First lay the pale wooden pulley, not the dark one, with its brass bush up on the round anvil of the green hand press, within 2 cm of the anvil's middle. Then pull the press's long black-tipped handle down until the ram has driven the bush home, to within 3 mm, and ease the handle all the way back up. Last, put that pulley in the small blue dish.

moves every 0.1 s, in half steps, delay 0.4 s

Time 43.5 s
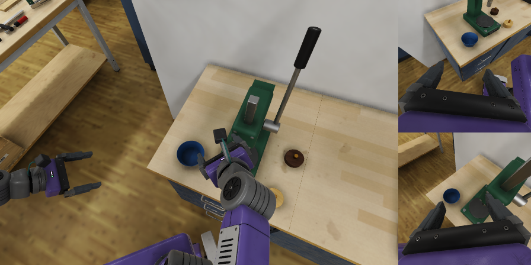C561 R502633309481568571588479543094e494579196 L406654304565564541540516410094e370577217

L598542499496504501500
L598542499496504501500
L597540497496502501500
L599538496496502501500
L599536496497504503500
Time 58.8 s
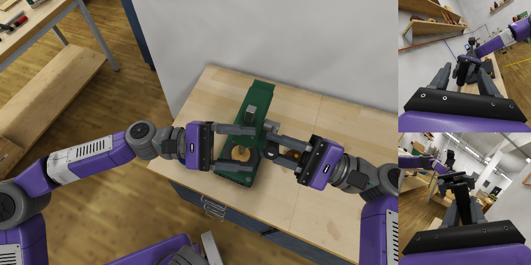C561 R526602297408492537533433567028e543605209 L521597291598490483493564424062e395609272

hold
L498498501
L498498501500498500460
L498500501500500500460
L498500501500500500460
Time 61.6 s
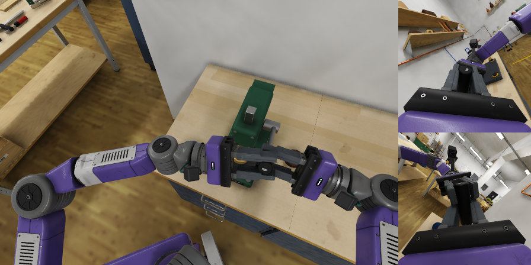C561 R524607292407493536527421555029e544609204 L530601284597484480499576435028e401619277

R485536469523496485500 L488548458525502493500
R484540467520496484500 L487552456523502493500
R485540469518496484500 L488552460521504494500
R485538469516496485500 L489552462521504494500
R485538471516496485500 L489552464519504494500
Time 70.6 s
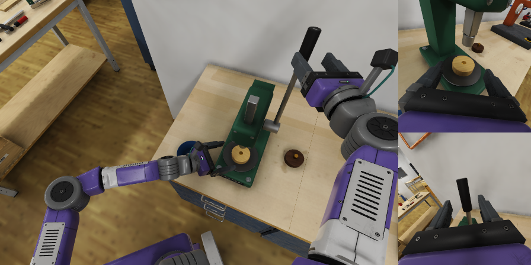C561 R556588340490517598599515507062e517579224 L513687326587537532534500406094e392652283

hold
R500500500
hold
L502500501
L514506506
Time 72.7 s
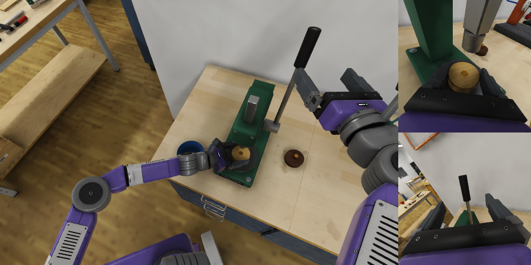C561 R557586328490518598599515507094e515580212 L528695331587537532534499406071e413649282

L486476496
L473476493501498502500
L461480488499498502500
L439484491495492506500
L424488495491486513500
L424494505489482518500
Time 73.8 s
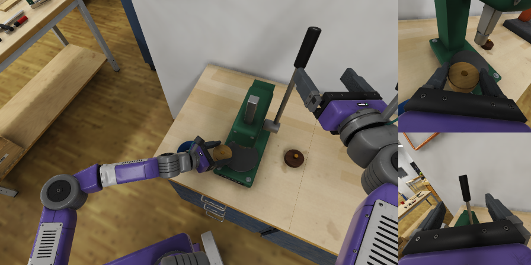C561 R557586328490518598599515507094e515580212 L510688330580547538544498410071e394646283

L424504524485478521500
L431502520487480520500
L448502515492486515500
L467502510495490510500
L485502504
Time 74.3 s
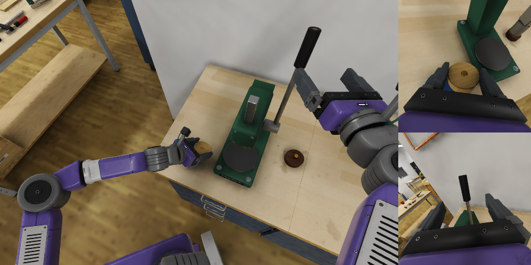C561 R557586328490518598599515507094e515580212 L488690336557569545564498423071e388635281

hold
hold
L502516501
L502538501
L500554500
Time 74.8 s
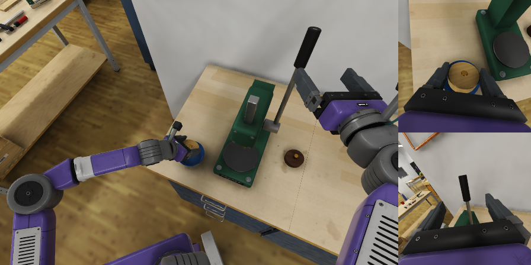C561 R557586328490518598599515507094e515580212 L478690339545577545571500430071e386630280

L497560497e498536507
L494548493
L491530492500500500510
L496512493500500500503
hold
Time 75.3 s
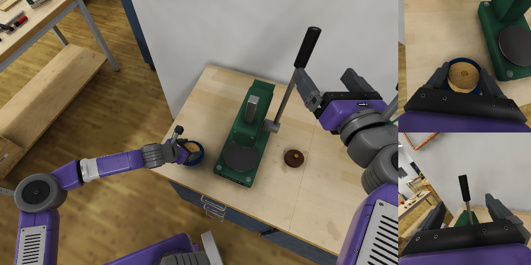C561 R557586328490518598599515507094e515580212 L478699339545577546571500430071e387634281

hold
L500504500
hold
L500498500
L500486500
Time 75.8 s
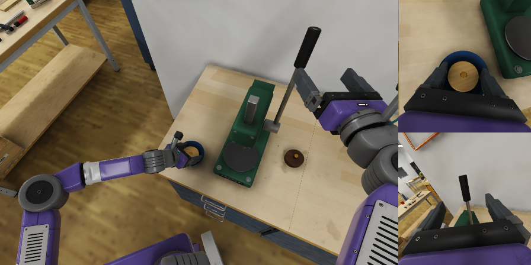C561 R557586328490518598599515507094e515580212 L477705338545576546571500430075e385638281

L500472500500500500520
L499456498
L494442495
L485434484
L476432474
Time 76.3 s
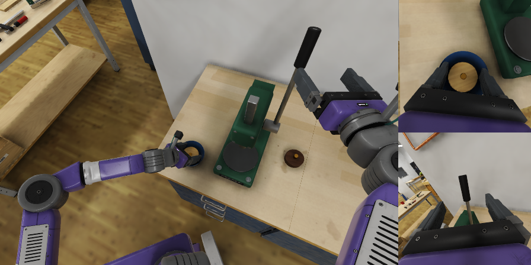C561 R557586328490518598599515507094e515580212 L477703338545577546571500430074e385637281

L468434470
L470440469e462462476
L476456476e470476482
L485472484
L492488494
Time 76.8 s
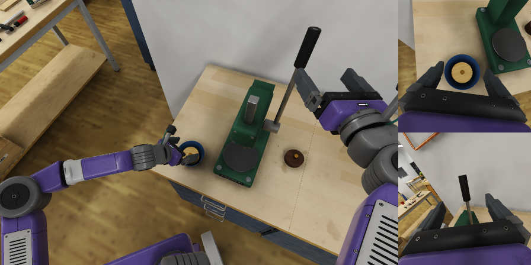C561 R557586328490518598599515507094e515580212 L473686334545577546571500430094e381627277

L498496499
hold
hold
hold
hold
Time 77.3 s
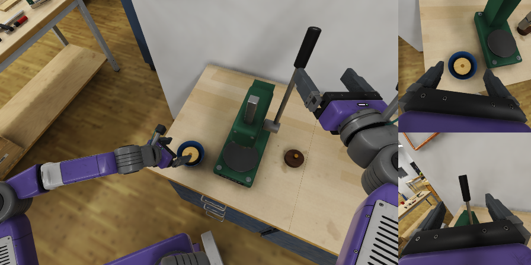C561 R557586328490518598599515507094e515580212 L468678329545577546571500430094e374620273

hold
hold
hold
hold
hold
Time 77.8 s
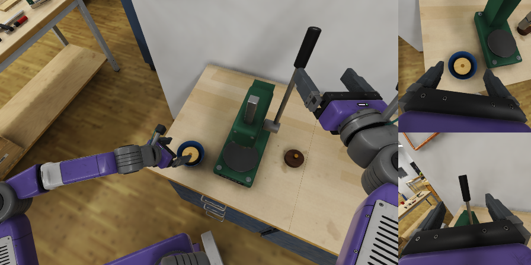C561 R557586328490518598599515507094e515580212 L468678329545577546571500430094e374620273

hold
hold
hold
hold
hold
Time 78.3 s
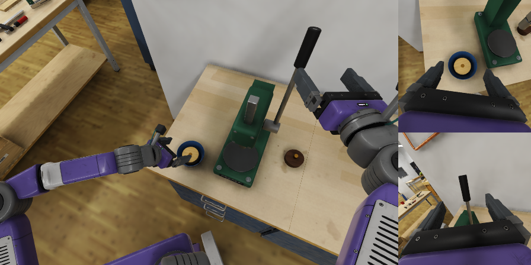C561 R557586328490518598599515507094e515580212 L468678329545577546571500430094e374620273

done
